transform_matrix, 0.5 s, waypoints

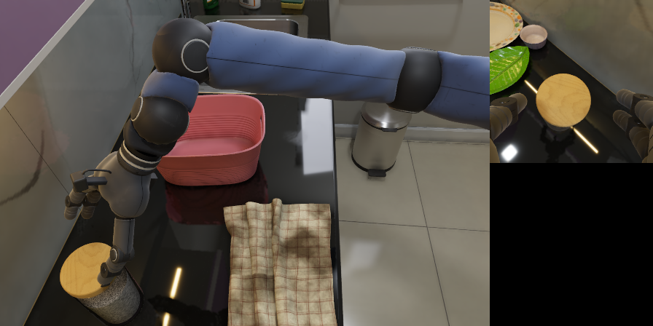R 770 412 234, 13 64 -76, 99 -10 9, 118, tips 0 -71 177, 15 69 178, -15 69 178. Camera 347 365 764, 55 -36 -75, -61 -79 -7
matrix: 0.016 0.991 0.131 0.770 0.763 -0.097 0.639 0.412 0.646 0.090 -0.758 0.234; gripper: 0.118; thumb: 0.000 -0.071 0.177; index: 0.015 0.069 0.178; middle: -0.015 0.069 0.178

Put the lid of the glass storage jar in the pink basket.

matrix: 0.015 0.991 0.133 0.761 0.767 -0.097 0.634 0.428 0.641 0.093 -0.762 0.204; index: 0.015 0.070 0.179; middle: -0.015 0.070 0.179
